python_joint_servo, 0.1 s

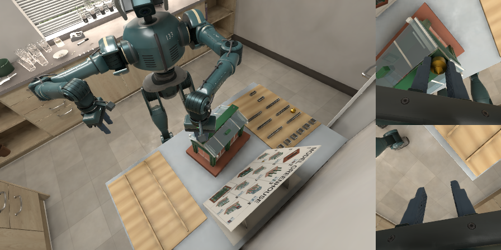R joints 97 74 -78 118 -79 106 -29, 371 -330 1092, 0 0 -100, 96 -27 0, 40. L joints 94 6 -89 59 92 -94 -157, 556 17 1033, 0 0 -100, -50 -86 0, 25. Torso joints 424. Base. Camera 907 -94 1641, -58 11 -81, 36 93 -13
right.servo_j([1.693, 1.286, -1.362, 2.052, -1.387, 1.843, -0.499])
right.gripper.move(0.040)
left.servo_j([1.640, 0.110, -1.547, 1.033, 1.613, -1.635, -2.744])
left.gripper.move(0.025)
torso.move(0.424)
base.move(0.000, 0.000, 0.000)

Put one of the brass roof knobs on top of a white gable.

left.gripper.move(0.040)
